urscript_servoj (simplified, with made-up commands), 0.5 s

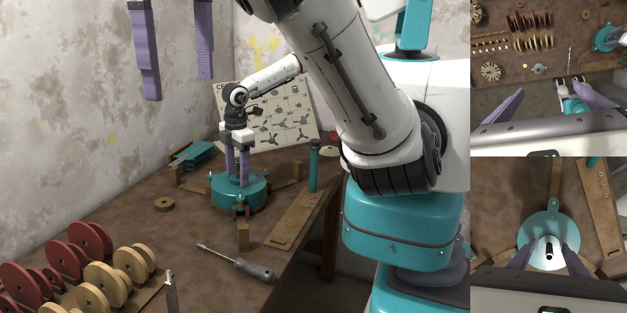R joints 96 35 -112 89 -84 71 -6, 505 -191 85, 0 0 -100, -85 53 0, 70. L joints -18 141 53 91 -40 107 -139, 362 251 492, 0 0 -100, 0 -100 0, 128. Torso joints 372. Base. Camera 18 726 626, 43 -80 -41, -89 -46 -3
right: servoj([1.6781, 0.6105, -1.9586, 1.5535, -1.4730, 1.2476, -0.0988])
right: rq_move(115)
left: servoj([-0.3205, 2.4522, 0.9328, 1.5795, -0.6949, 1.8661, -2.4293])
left: rq_move(0)
set_torso([0.372])
set_base([0.000, 0.000, 0.0000])

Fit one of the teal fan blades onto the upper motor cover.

right: servoj([1.7864, 0.6349, -1.8960, 1.5829, -1.3976, 1.3749, -0.1056])
set_base([0.000, 0.000, -0.0001])
